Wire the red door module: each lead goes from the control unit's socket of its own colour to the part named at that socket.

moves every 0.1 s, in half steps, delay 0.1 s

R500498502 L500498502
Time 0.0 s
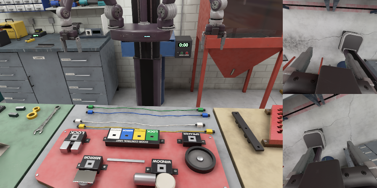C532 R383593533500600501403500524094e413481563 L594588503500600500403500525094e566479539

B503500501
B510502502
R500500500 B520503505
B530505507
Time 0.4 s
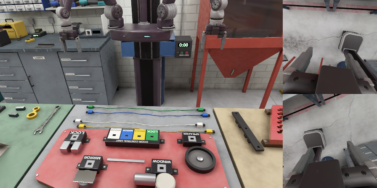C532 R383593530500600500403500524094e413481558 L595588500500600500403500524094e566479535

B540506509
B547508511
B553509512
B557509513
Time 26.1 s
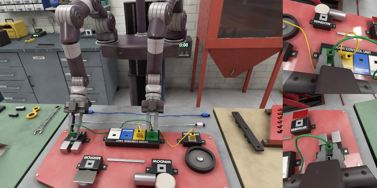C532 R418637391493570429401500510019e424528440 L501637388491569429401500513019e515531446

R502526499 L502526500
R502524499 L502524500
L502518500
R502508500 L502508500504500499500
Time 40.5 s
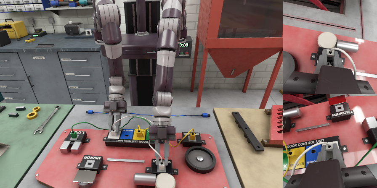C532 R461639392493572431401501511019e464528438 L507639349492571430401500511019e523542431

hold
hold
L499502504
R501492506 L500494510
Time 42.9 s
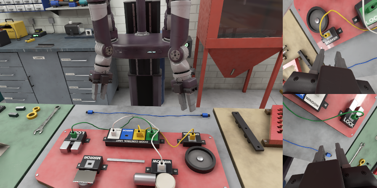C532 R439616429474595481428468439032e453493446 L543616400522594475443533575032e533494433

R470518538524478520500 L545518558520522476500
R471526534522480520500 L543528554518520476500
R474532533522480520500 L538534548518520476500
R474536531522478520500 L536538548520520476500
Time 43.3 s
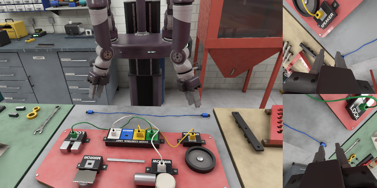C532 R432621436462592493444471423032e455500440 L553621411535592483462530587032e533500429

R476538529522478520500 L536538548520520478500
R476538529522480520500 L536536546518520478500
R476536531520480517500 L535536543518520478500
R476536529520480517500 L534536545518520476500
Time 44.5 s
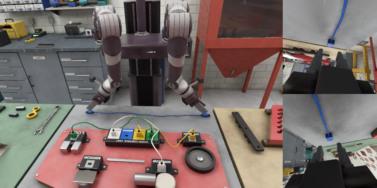C532 R419644451430571507490500401040e465537429 L572644434570571493510500599040e529537418

hold
hold
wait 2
L500500500
hold
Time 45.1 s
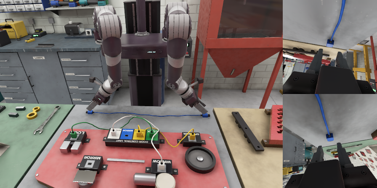C532 R419644451430571508490500401040e465536429 L572644434570571493510500599040e529537418

hold
hold
R499510498500500500490 L502510500500502500490
R497522495 L504522499
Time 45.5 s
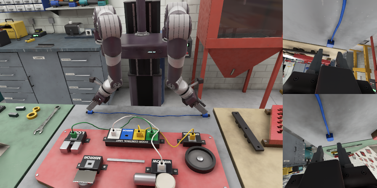C532 R419645451430571508490500401031e464537429 L572645433570571492511500599034e529538418

R497526497498500501500 L503524497498502500500
R496524499 L502524499
R498520501 L501522502
R500518502 L500518502
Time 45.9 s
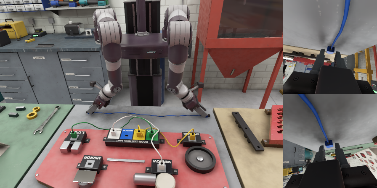C532 R418651450429570507489499401030e464543429 L573651433570571491512500599030e530544417

hold
hold
R500500502500500500497 L500500500500500500497
hold
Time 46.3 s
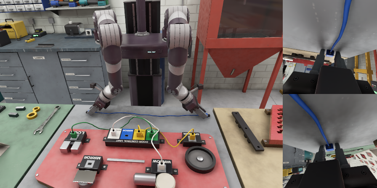C532 R418652450429570507490499401030e464544429 L573652433570571492512500599029e530545418

hold
R500500500500500500473 L500500502500500500473
hold
hold
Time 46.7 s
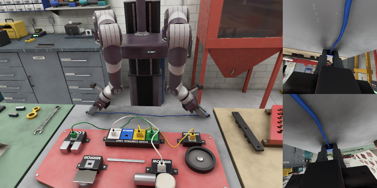C532 R419652450429570507490500401019e464544429 L573652433570570492512500599019e530545418

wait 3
R502480492493506494500 L490480498494494507500
R506458483486512488500 L479458493488488514500
R508446475481516483500 L467446490485484519500
R510442469478518482500 L460442488483480520500
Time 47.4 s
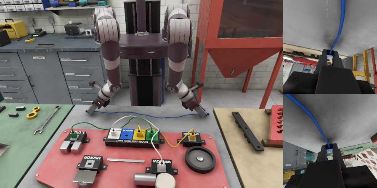C532 R420646447434575506483494402019e460533429 L570647431566575491506507600019e529534418

R511444464478518482500 L452444486482478522500
R512450458478520480500 L447448483482478522500
R513454454478520480500 L446450478482478522500
R512454451476520480500 L444452478482478524500
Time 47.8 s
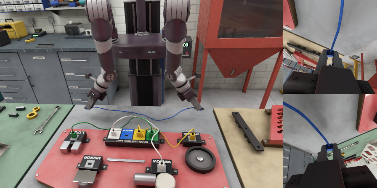C532 R423635438447584501467480408019e454515432 L559635428554584490488520597019e526516423

R513454454476520480500 L444452478482478524500
R513452454476520480500 L444452478482480524500
R513452454478520480500 L445454480482480524500
R514454452478520480500 L444454478480478524500
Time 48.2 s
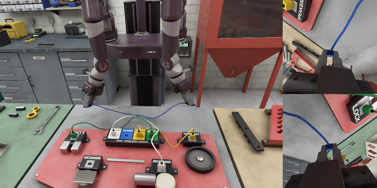C532 R426625427460591492450471419019e448501438 L546624423540591485468529590019e523501431

R515462448476520482500 L440460475480478522500
R516468442476520482500 L435470472482478524500
R518480436475520484500 L429482470482480524500
R519488431475520484500 L426492467482480524500
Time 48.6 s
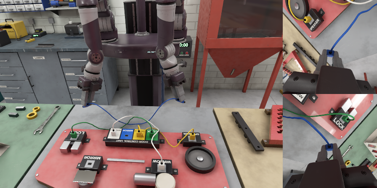C532 R429617415470594481433466434019e446495442 L533617417526594477448534578019e519493438

R519492429475522484500 L422496466482480524500
R518496426475522484500 L420496466482480524500
R518496426475520486500 L422498466480480524500
R518496426475520486500 L422498466480478524500
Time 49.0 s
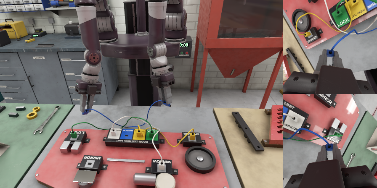C532 R433616398477592468419464454019e446498440 L515616410514593467431533564019e512494441

R519496429475522484500 L422496466482478524500
R519496429475522484500 L422496466482480524500
R519500429475520484500 L424502465480480524500
R519506432476520482500 L428508468480480524500
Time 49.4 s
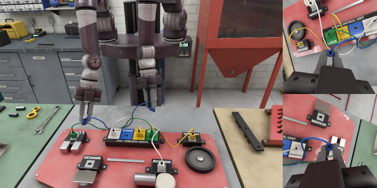C532 R437616381481587455409467475019e447504438 L498616402504590456416527547019e505498444

R517514438476520480500 L433514469480480524500
R516520442477518478500e496546481 L439520473480480524500
R515526448477516476500 L443524474480480524500
R514530452477516476500 L446528475480480522500
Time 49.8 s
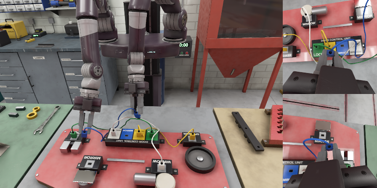C532 R440620367487581443402479494019e447514434 L483620396497582443406517529019e498507445

R512534458479516478500 L455534481483482520500
R510540467482514479500 L465540485483482520500
R509540480486510482500 L478540488486486517500
R507534489487508486500 L487532493489490512500
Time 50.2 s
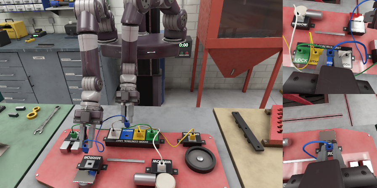C532 R442628358492574433400496507019e446526431 L474628391494574433401504514019e491520444

R505520497 L496518499494494507500
L500504502
hold
hold
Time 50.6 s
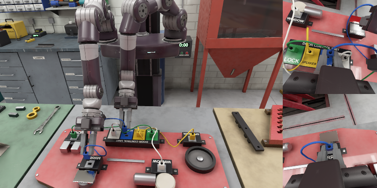C532 R442632357493571430401501510019e446529431 L473632391493571430401500510019e490524444

hold
hold
R502504499 L501504502498502501500
R504508499498500500500 L503508503
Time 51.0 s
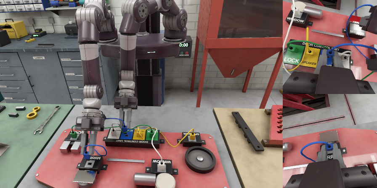C532 R442633357493571430401500510019e446530431 L473632391492571430401500511019e490524444

R506510499 L505510503498502501500
R504510499498500500500 L505510503
R502510499 L503510503
R501512502 L501512502
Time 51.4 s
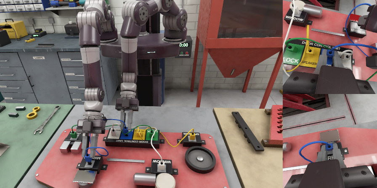C532 R443636356493570429401501510019e446533430 L474635391491570429401499512019e490527444

R501512502 L501514502
R501510502 L502510500
hold
R501506504502500500500 L500508500
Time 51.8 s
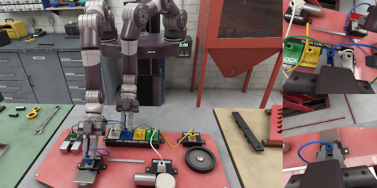C532 R443637356493569428401501510019e446535430 L474636391491569428401499512019e490529443

hold
hold
R501510502 L500510500
R501518502504500499500 L500518500
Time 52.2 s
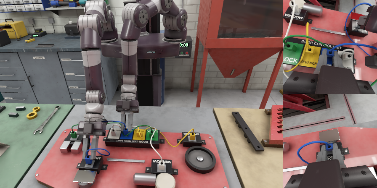C532 R443638356493569428401501510019e447536430 L474637391491569428401499511019e490529443

R501524502 L500524500504502499500
R501532502504500499500 L500530498506502499500
R501532502 L500530498
R501526502509498498500 L500526498
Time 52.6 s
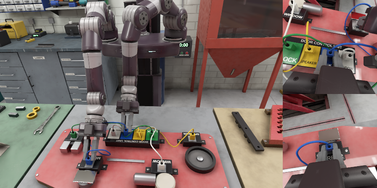C532 R443639356492569428401500511019e447539429 L474639391491568428401499512019e490532443

R501510502507498498500 L500510500
R501498504504500499500 L500500500504502499500
R501496504 L502498500
hold
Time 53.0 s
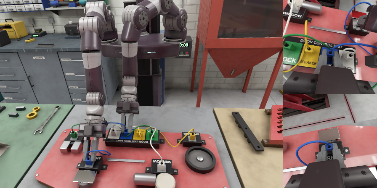C532 R443639356493570429401501511019e447537430 L474639391491570429401499512019e490530443

hold
hold
R501496504500498500513 L500498502500500500513
hold
hold
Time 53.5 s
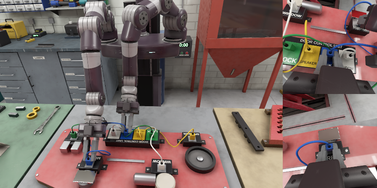C532 R443639356493570429401501510032e446537430 L473639391490570429401499513032e490530443

R501498502
R502492509 L502492509
R503478521 L505480520
R505462532 L505462532
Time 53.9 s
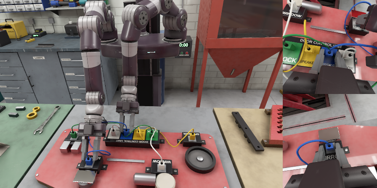C532 R443638358494570429401501510032e447534430 L474637392491570429401499513032e490528444

R506446536 L505448538
R506430536 L506432536
R505420532 L505420532
R502418525 L504418528
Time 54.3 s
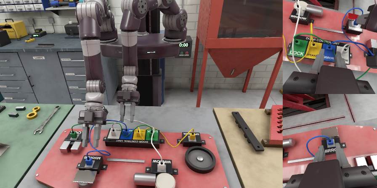C532 R444625365494570429401501510032e447518435 L475625400490570429401499513032e491514451

R501426521 L503428521
R503448515 L503450515
R502476507 L502476507
hold
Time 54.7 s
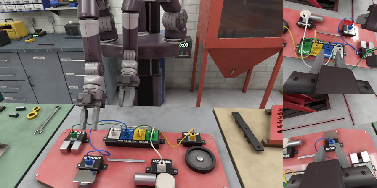C532 R445612369494570429401501510032e447508439 L475612404490570429401499513032e494503455

hold
hold
hold
hold
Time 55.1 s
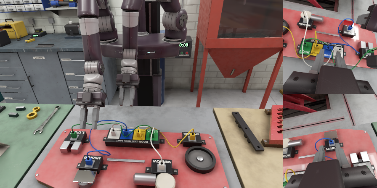C532 R444612369494570429401501510032e447508439 L475612403491570429401499512032e494503455

R503496503 L503498505
hold
hold
hold
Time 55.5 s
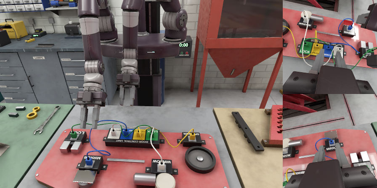C532 R445612369493570429401501510032e447508440 L475611404491570429401499513032e494503455

L498516489500498500500
L497538479500496500506
L497550477
L498554481500498498500
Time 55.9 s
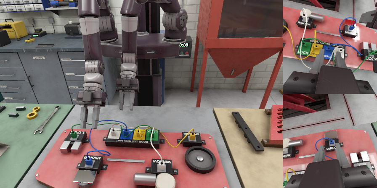C532 R445612369493570429401501510032e447508439 L475619400492570429401500511038e491510451

L500552490
L500548498
L501540502
L501532504
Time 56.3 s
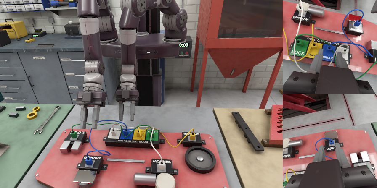C532 R445612369493570429401501510032e447508440 L474630398493570429400501510038e489521448

L501518502
hold
hold
hold
hold
